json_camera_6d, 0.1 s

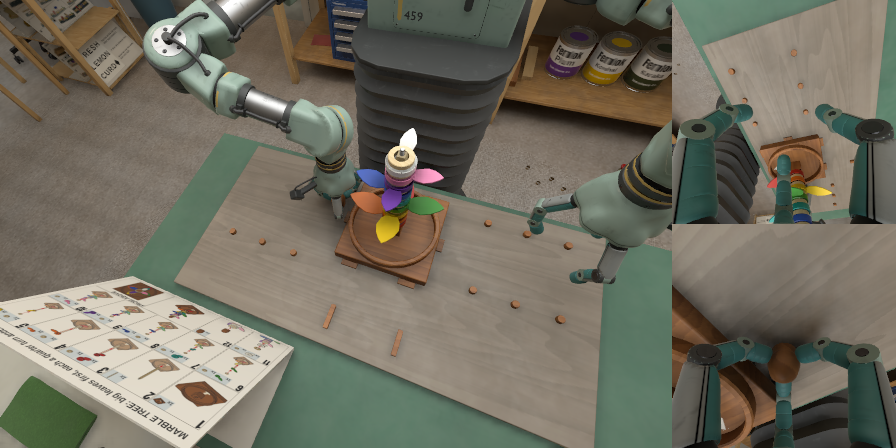R 7 -53 777, 10 46 88, -6 -88 47, 28, tips 0 -22 131, 19 11 131, -19 10 131. L 347 30 482, 10 46 88, -12 89 -45, 80, tips 0 48 147, 41 -24 147, -42 -24 146. Base. Camera 684, -10 -46 -88
{"right": {"position": [0.007, -0.053, 0.777], "rotation": [-0.993, 0.102, 0.061, -0.062, -0.883, 0.466], "gripper": 0.028, "thumb": [0.000, -0.022, 0.131], "index": [0.019, 0.011, 0.131], "middle": [-0.019, 0.010, 0.131]}, "left": {"position": [0.347, 0.030, 0.482], "rotation": [0.988, 0.064, -0.142, -0.122, 0.885, -0.449], "gripper": 0.080, "thumb": [0.000, 0.048, 0.147], "index": [0.041, -0.024, 0.147], "middle": [-0.042, -0.024, 0.146]}, "base": [0.000, 0.000, 0.000]}

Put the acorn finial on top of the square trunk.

{"right": {"position": [0.003, -0.066, 0.753], "rotation": [-0.992, 0.117, 0.053, -0.080, -0.881, 0.466], "gripper": 0.013, "thumb": [0.000, -0.016, 0.129], "index": [0.010, 0.006, 0.127], "middle": [-0.011, 0.007, 0.128]}, "left": {"position": [0.348, 0.029, 0.482], "rotation": [0.988, 0.064, -0.142, -0.122, 0.885, -0.449], "gripper": 0.080, "thumb": [0.000, 0.048, 0.147], "index": [0.042, -0.024, 0.147], "middle": [-0.042, -0.024, 0.146]}, "base": [0.000, 0.000, 0.000]}
